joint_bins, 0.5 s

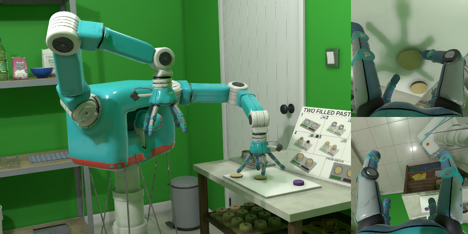R joints 144 69 -125 121 -49 69 146, 354 -226 304, 0 0 -100, 0 100 0, 126, tips 0 -73 123, 72 0 123, 0 72 123, -72 0 123. L joints 68 64 -78 103 -97 75 0, 453 298 41, 1 1 -100, 59 -81 0, 61, tips 0 37 118, 93 0 111, 0 -37 118, -90 0 114. Torso joints 449. Base. Camera 1106 -1320 531, -54 83 -14, 84 54 -5

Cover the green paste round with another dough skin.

128 128 128 128 128 128 128 255 128 128 128 128 128 128 128 128 128 128 128 128 121 122 125 122 120 121 127 124 128 128 128 128 128 128 128 128 128 128 128 128 128 128 128 128
